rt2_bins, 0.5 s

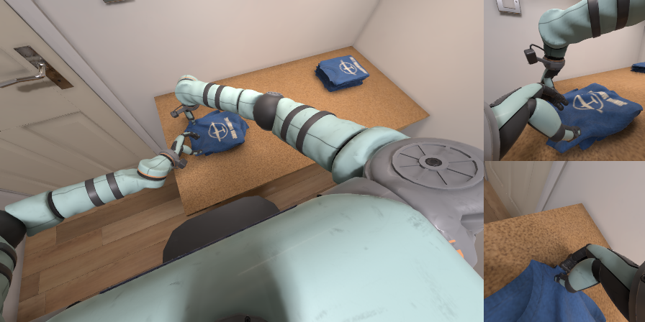R 584 -17 818, -28 -7 -96, 93 22 -29, 0, tips 14 35 103, 19 47 105, 8 46 105. L 441 -6 863, 8 -72 -69, -97 9 -21, 43, tips 12 -12 104, 18 -67 105, 3 -68 105. Base. Camera 93 -24 1396, 38 -19 -91, -38 -92 3

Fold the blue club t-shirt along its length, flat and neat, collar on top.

0 128 128 128 128 128 128 255 128 128 128 128 128 128 128 128 128 127 134 113 144 129 136 122 128 128 128 128 129 128 129 129 128 128 128 128
